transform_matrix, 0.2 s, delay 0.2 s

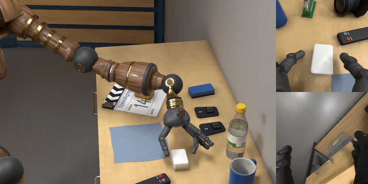R 699 -236 95, 0 0 -100, 0 100 0, 126, tips 0 -75 145, 23 74 147, 0 74 147, -23 74 147. L 819 331 56, 55 -53 -64, -69 -72 0, 74, tips 0 48 145, 23 -102 129, 0 -44 146, -23 -98 133. Camera 1464 -640 1122, -53 62 -58, 77 64 -2
right matrix: -1.000 -0.001 0.000 0.699 -0.001 1.000 -0.001 -0.236 0.000 -0.001 -1.000 0.095; gripper: 0.126; thumb: 0.000 -0.075 0.145; index: 0.023 0.074 0.147; middle: 0.000 0.074 0.147; ring: -0.023 0.074 0.147
left matrix: 0.463 -0.693 0.553 0.819 -0.446 -0.721 -0.531 0.331 0.766 -0.001 -0.643 0.056; gripper: 0.074; thumb: 0.000 0.048 0.145; index: 0.023 -0.102 0.129; middle: 0.000 -0.044 0.146; ring: -0.023 -0.098 0.133

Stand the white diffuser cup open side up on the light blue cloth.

right matrix: -1.000 0.000 0.000 0.699 0.000 1.000 -0.001 -0.236 0.000 -0.001 -1.000 0.095
left matrix: 0.458 -0.703 0.544 0.819 -0.453 -0.711 -0.537 0.331 0.765 -0.001 -0.644 0.029; gripper: 0.047; thumb: 0.000 0.037 0.145; middle: 0.000 -0.026 0.146; ring: -0.023 -0.102 0.129
